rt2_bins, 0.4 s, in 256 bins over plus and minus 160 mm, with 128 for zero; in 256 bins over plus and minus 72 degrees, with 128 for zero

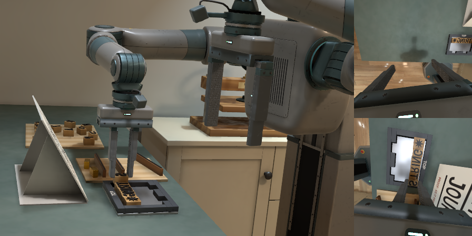R 555 6 51, 0 -1 -100, 99 -17 0, 33. L 528 423 261, 0 0 -100, 0 -100 0, 128. Base. Camera 1073 1214 467, -47 -86 -20, -88 46 9

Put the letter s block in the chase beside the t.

0 128 127 120 128 128 128 201 128 128 128 128 128 128 0 128 128 128
